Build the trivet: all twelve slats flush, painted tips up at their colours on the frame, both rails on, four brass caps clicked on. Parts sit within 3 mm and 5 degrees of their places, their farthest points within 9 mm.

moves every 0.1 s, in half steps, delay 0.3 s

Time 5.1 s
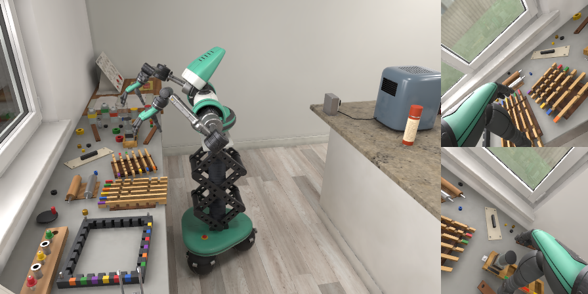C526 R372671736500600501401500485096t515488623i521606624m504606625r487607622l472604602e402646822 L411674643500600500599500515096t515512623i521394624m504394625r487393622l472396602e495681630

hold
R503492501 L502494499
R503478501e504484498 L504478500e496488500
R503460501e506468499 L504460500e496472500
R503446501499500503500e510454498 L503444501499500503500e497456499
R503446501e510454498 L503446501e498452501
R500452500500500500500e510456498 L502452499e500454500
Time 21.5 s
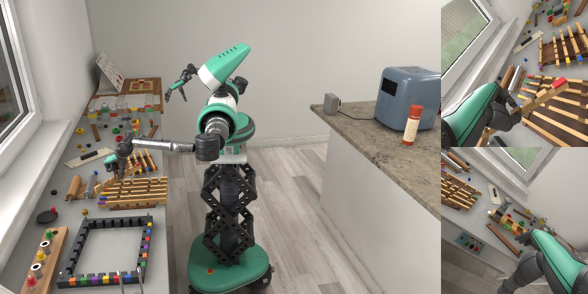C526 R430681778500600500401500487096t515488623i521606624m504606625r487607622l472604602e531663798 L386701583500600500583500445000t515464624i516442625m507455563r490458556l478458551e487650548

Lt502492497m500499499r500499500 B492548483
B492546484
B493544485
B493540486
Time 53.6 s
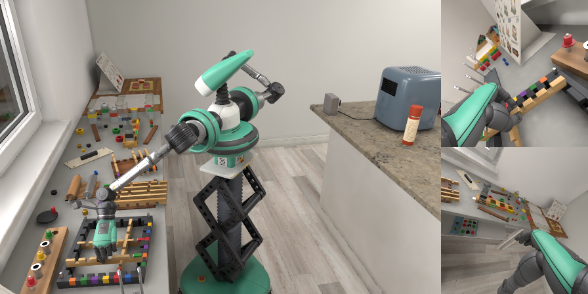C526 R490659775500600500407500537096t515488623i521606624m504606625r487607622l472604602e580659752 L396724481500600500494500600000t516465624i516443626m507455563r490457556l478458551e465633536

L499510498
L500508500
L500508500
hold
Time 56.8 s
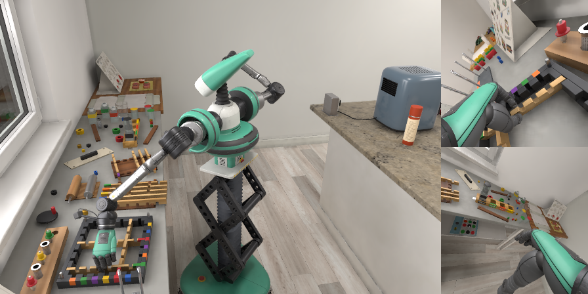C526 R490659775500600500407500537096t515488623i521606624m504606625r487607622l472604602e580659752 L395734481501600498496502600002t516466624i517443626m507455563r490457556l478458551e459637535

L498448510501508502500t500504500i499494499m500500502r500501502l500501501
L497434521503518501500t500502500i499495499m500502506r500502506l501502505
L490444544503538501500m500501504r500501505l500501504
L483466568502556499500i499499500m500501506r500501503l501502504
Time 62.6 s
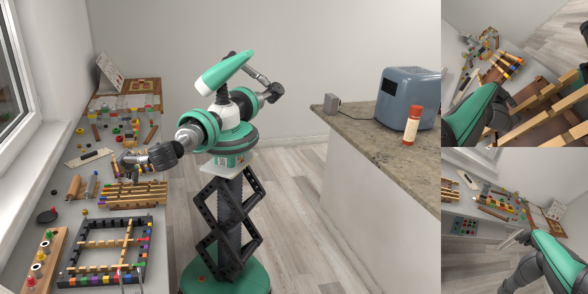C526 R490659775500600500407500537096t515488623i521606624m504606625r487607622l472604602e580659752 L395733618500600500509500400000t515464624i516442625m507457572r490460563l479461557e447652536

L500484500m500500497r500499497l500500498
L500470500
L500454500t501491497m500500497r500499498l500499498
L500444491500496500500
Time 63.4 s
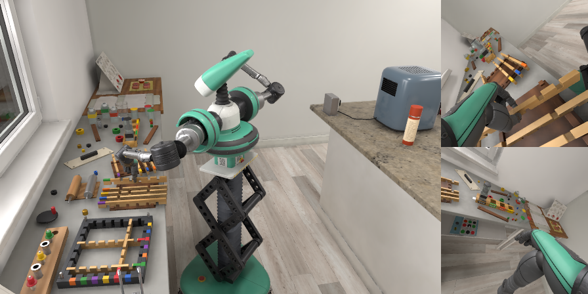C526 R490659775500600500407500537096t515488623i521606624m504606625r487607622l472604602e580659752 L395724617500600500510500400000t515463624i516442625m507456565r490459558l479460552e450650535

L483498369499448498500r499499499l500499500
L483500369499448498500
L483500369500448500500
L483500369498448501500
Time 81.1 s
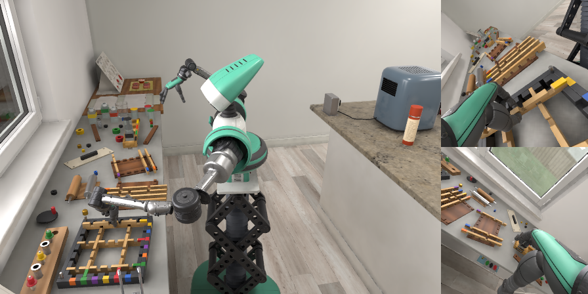C526 R434659710500600500401500484096t515488623i521606624m504606625r487607622l472604602e523659737 L392728536500600501508501400000t515464624i516443626m507454563r489457556l478459551e472676493

L500508500
L500512500
L500512500
L500512500
L500510500
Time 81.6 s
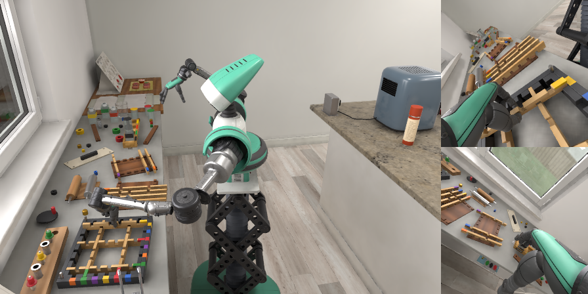C526 R434659710500600500401500484096t515488623i521606624m504606625r487607622l472604602e523659737 L392728536500600501508501400000t515464624i516443626m507454563r489457556l478459551e472677493

L502510499
L502510499
L500512500
L498510501
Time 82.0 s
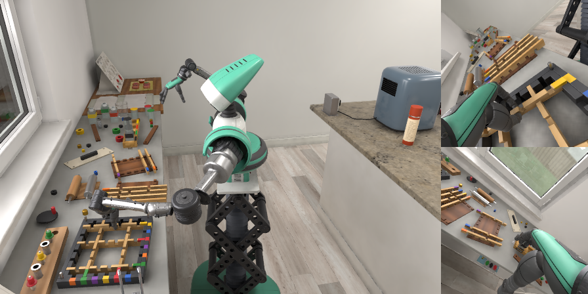C526 R434659710500600500401500484096t515488623i521606624m504606625r487607622l472604602e523659737 L392731536500600501508501400000t515464624i516443626m507454563r489457556l478459551e471677493

L500506500
hold
L500500500
hold
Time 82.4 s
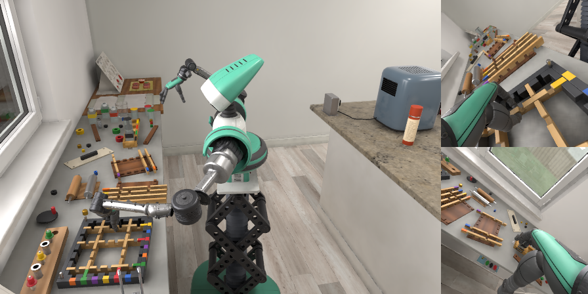C526 R434659710500600500401500484096t515488623i521606624m504606625r487607622l472604602e523659737 L392733537500600501508501400000t515464624i516443626m507454563r489457556l478459551e471678494

hold
L500500500
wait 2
L500498500t502493498i501508497
Lt501497499i501503499
Lt500501500i500499500
L500496500i500499500
L500486500t500502500i500498500
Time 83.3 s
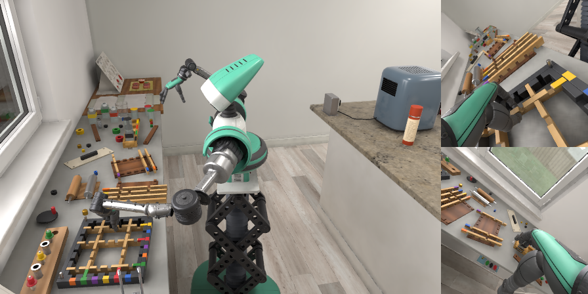C526 R434659710500600500401500484096t515488623i521606624m504606625r487607622l472604602e523659737 L392733537500600501508501400001t515464624i516443626m507454563r489457556l478459551e471678494

L501470502t500502500i500498500
L502448514499500498500t500504500i499495500m500500501r500500501l500500501
L503434534i499496500m500501505r500500503l501501504
L504448575m500502507r501503505l500501503
L508472611m500501505r500502506l501502505
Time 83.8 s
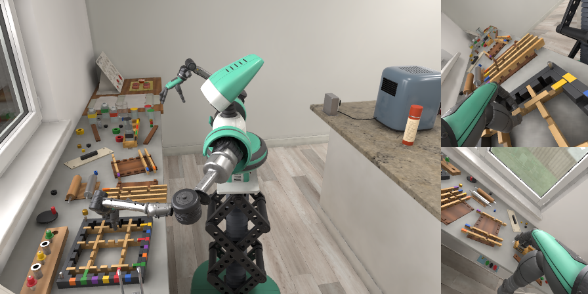C526 R434659710500600500401500484096t515488623i521606624m504606625r487607622l472604602e523659737 L392730537500600501508501400005t515467625i516440626m507454563r489457556l478459551e471677493

L509492633500498500500m499499504r500501503l500500503
L509498637m500500502r500500502l500500503e462510531
L511500636m500500502r500500502l500500502
L510500634m500500502
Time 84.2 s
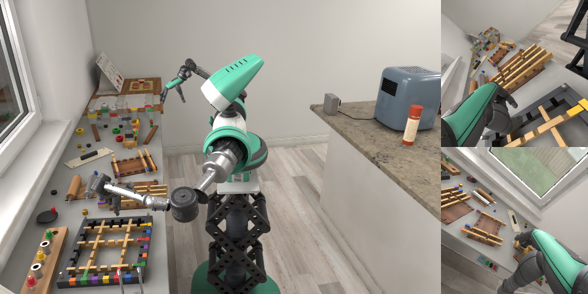C526 R434659710500600500401500484096t515488623i521606624m504606625r487607622l472604602e523659737 L393720551501600500508500400009t515470625i515436626m507456570r490460561l478460555e468677495

L510500634r500500502l501500501
L509504628m500500502r500500502l501500501
L507520596r500500502
L506536559l500501501e480512529
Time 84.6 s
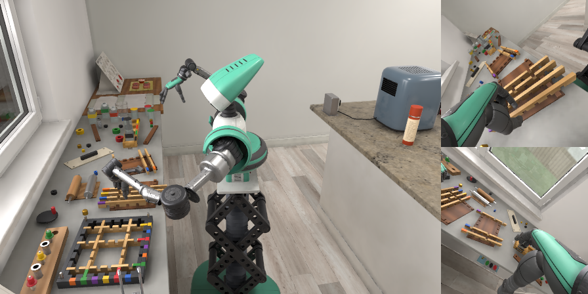C526 R434659710500600500401500484096t515488623i521606624m504606625r487607622l472604602e523659737 L396720583501600500509500400009t515470625i515436626m506456573r490460564l478460558e456681506

L503530525500498500500
hold
L499500498501500502500
hold
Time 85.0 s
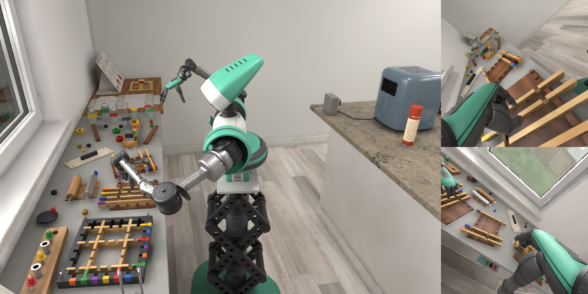C526 R434659711500600500401500484096t515488623i521606624m504606625r487607622l472604602e523659737 L397724601501600500509500400009t515470625i515436626m507456574r490460566l479461559e452683513

L502502499
L502510495
L502520490
L500524491
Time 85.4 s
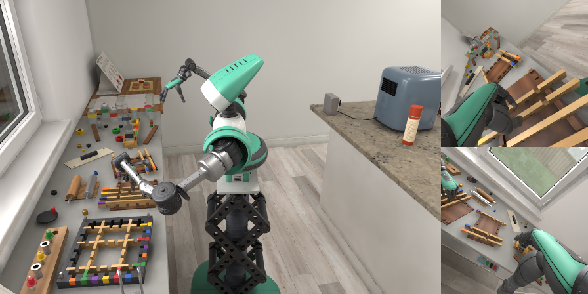C526 R434658710500600500401500484096t515488623i521606624m504606625r487607622l472604602e523659737 L397725601500600500509500400009t515470625i515436626m507456574r490460566l478461560e451683514

L500522496
L500520500
L501518502
hold
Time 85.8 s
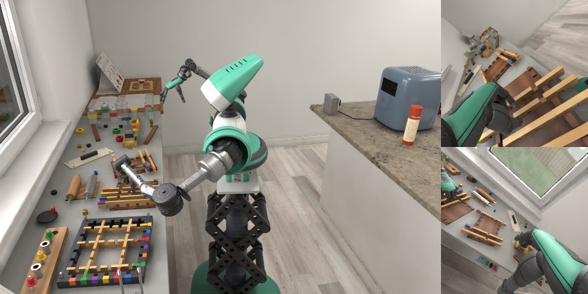C526 R434659710500600500401500484096t515488623i521606624m504606625r487607622l472604602e523659737 L398729600500600500509500400009t515470625i515436626m507456574r490460566l478461560e452685513

hold
hold
hold
L501500497
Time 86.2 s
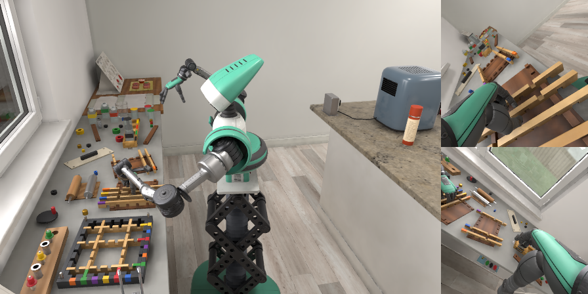C526 R434659710500600500401500484096t515488623i521606624m504606625r487607622l472604602e523659737 L398732600501600500509500400009t515470625i515436626m507456574r490460566l478461560e453686513

hold
hold
L500498500
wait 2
Lt500497500i500504500
Lt500494500i501507500
Li501507500
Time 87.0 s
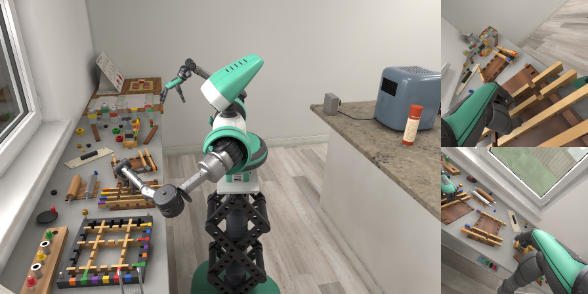C526 R434659710500600500401500484096t515488623i521606624m504606625r487607622l472604602e523659737 L398732600500600500509500400009t515470625i515436626m507456574r490460566l478461560e453686513

Lt500495500i501507500
Lt500499499i500503499
Lt500495498i501507497m500500499r500500499l501500499
Lt501490497i502511496m500500497r500500497l501500497
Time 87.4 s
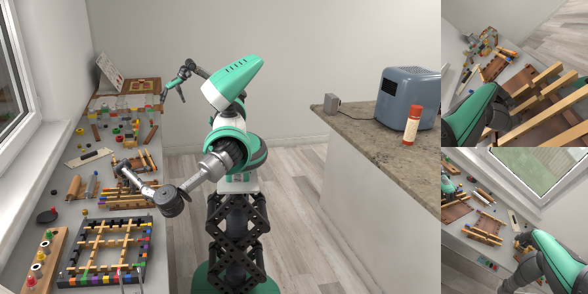C526 R434659710500600500401500484096t515488623i521606624m504606625r487607622l472604602e523659737 L398732600500600500509500400002t515465625i516441626m507456574r490460566l478461560e453686513

hold
Lt501490497m500500497r500500497l501500497
Lm500500497r500500497l501499497
Lm500500497
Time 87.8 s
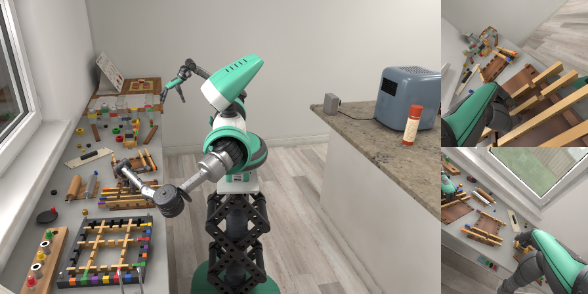C526 R434659710500600500401500484096t515488623i521606624m504606625r487607622l472604602e523659737 L398732600500600500509500400000t515465624i516443626m507456572r490460564l479461558e453686513

Lm500500497r500500497l500500498
L499498498m500500497l500500498
L500486500m500500497r500499497l500500498
L500472500
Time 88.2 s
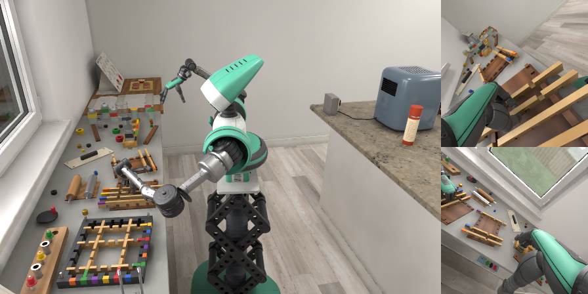C526 R434659710500600500401500484096t515488623i521606624m504606625r487607622l472604602e523659737 L398732600500600500509500400000t515464624i516443626m507456568r490460561l479460555e453686513

L500458500m500500497l500499498
L501450493501496502500
L501442464498482501500m500499498r500499499l500499499
L503440430498466501500
